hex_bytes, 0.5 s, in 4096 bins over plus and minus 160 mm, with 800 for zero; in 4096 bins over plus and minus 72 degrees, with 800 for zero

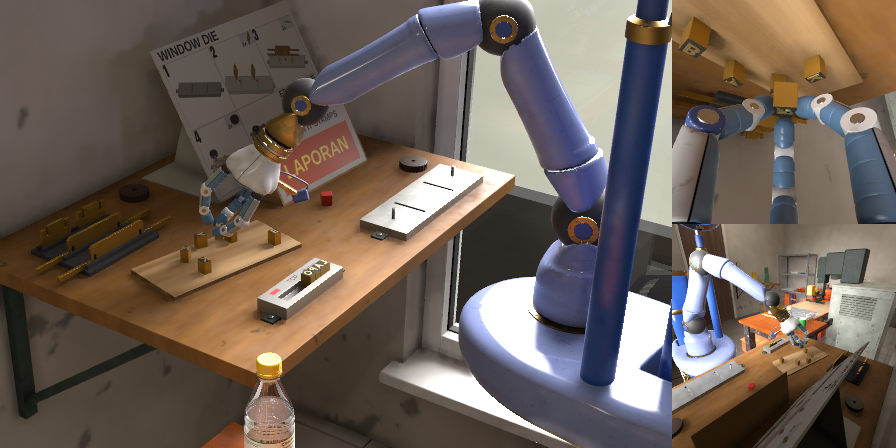R -181 829 1628, -58 82 -6, -33 -30 -90, 15, tips 0 -17 147, 14 10 147, -10 6 144. Base. Camera 911, 1 45 89, 100 -2 0

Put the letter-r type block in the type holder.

A4686E6C9A2C6C9B8BFF78008008008097EC801800800800800800800
